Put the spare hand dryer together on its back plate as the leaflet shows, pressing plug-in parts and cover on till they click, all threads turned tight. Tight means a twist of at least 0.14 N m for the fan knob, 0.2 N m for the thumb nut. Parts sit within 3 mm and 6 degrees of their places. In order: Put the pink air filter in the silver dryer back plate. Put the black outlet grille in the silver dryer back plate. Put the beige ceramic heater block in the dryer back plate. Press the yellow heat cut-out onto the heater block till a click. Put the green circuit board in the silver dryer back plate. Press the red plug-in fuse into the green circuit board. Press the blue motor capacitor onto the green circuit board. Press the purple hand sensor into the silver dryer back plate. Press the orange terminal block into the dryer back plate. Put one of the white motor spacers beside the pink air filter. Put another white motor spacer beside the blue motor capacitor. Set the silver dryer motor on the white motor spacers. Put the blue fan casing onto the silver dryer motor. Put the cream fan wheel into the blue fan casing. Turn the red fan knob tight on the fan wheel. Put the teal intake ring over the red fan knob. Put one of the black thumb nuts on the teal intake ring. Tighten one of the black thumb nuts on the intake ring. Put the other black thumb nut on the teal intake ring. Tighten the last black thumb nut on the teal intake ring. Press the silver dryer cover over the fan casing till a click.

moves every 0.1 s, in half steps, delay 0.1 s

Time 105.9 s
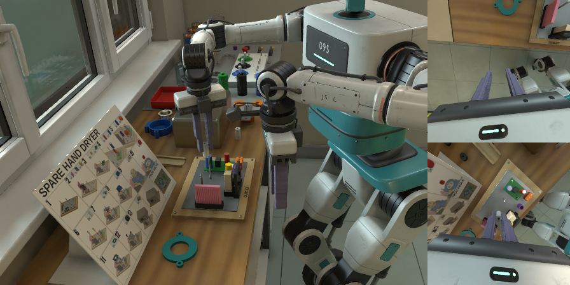C529 R480653508501600501595499532016e491595579 L522642438500600499496501600040e585577397

R485510445
R492508473
R495506491
hold
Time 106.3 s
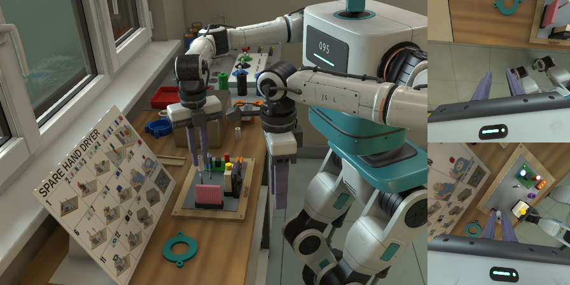C529 R478655498500600501595500532016e492595571 L522642438500600499496501600040e585577397

hold
hold
R502506501500504500500
R501512503498508499500
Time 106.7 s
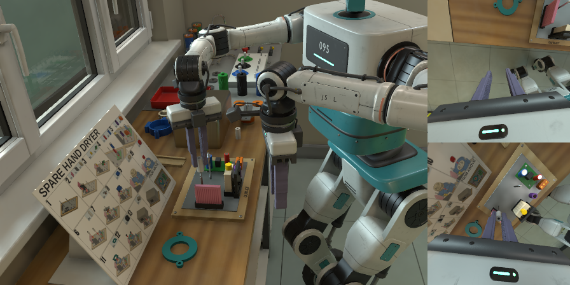C529 R478655498500600501595500531016e492595571 L522642438500600499496501600040e585577397

R499512502498514499500
R500510500500518500500
R500510500500518500500
R500508500500518500500
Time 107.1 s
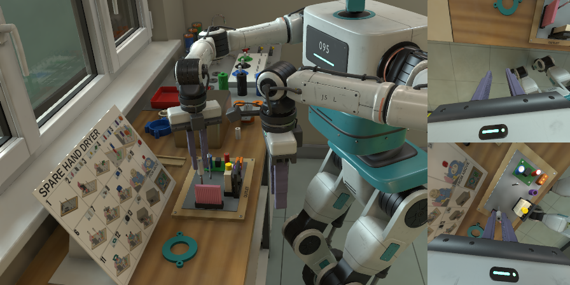C529 R478658498500600500598500520016e492597572 L522642438500600499496501600040e585577397

R500506500500518500500
R500504500500516500500
R500502500500510500500
hold
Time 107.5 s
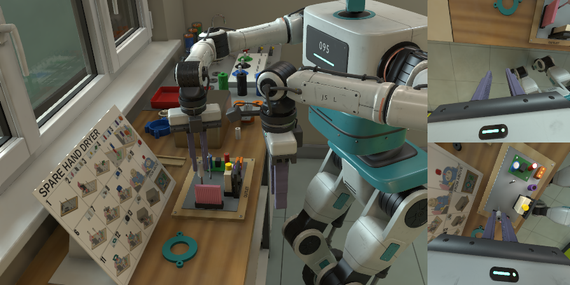C529 R478659498500600500600500508016e492598572 L522642438500600499496501600040e585577397

hold
R500512500
R500526500
R500540500
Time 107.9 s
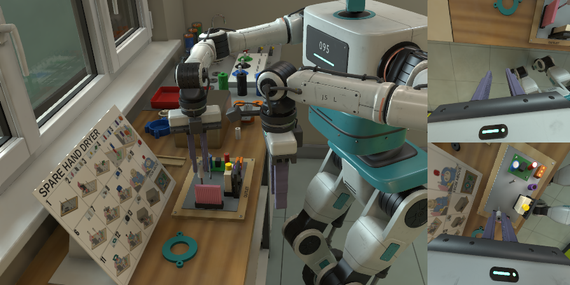C529 R478662498500600500600500508016e492599572 L522642438500600499496501600040e585577397

R500552500
R500556500
R500556500
R500550500
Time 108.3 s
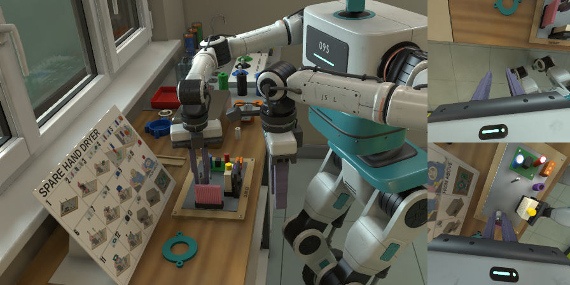C529 R478673498500600500600500508016e492605572 L522642438500600499496501600040e585577397

R500542500
R500526500
R500514500
R500506500
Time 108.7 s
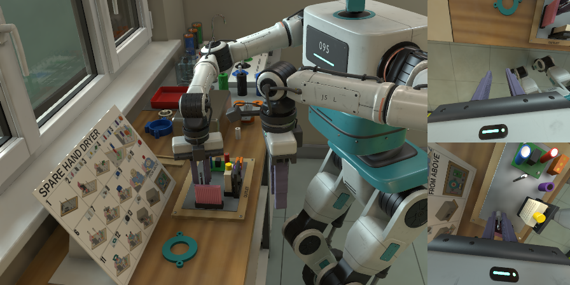C529 R478680498500600500600500508016e493608572 L522642438500600499496501600040e585577397

hold
hold
R500502500500500500512
hold
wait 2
